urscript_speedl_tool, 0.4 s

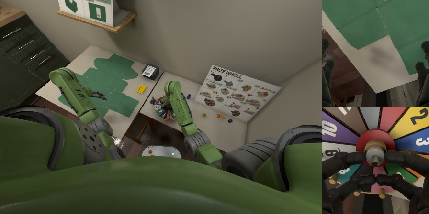R 60 734 345, -2 100 1, 100 2 -6, 21, tips 18 -18 130, 18 19 130, -18 8 130, -18 -7 130. L -454 647 341, 0 100 0, 81 0 58, 126, tips 18 74 147, 18 -74 147, -18 -74 147, -18 74 147. Base. Camera 793, 0 90 43, 100 0 0

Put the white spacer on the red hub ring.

speedl(in_tool([0.000, 0.000, 0.000, 0.00, 0.00, 0.00]), a=5) # right
rq_move(174) # right
set_thumb([0.000, -0.016, 0.000]) # right
set_index([0.000, 0.028, 0.001]) # right
set_middle([0.000, 0.033, 0.001]) # right
set_ring([0.000, -0.037, 0.001]) # right
speedl(in_tool([0.000, 0.000, 0.000, 0.00, 0.00, 0.00]), a=5) # left
rq_move(0) # left
set_thumb([0.000, 0.000, 0.000]) # left
set_index([0.000, 0.000, 0.000]) # left
set_middle([0.000, 0.000, 0.000]) # left
set_ring([0.000, 0.000, 0.000]) # left
set_base([0.000, 0.000, 0.000])
